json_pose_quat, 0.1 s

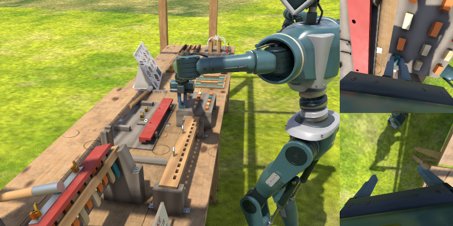R 266 -381 266, -1 0 -100, 64 77 -1, 110. L 488 234 104, 1 0 -100, -87 -50 -1, 13. Base. Camera -401 1260 703, 62 -66 -43, -73 -68 -3
{"right": {"position": [0.266, -0.381, 0.266], "rotation": [0.003, -0.340, -0.941, 0.002], "gripper": 0.110}, "left": {"position": [0.488, 0.234, 0.104], "rotation": [0.002, -0.865, 0.501, -0.003], "gripper": 0.013}, "base": [0.000, 0.000, 0.000]}

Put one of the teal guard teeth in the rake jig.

{"left": {"position": [0.488, 0.234, 0.106], "gripper": 0.008}}
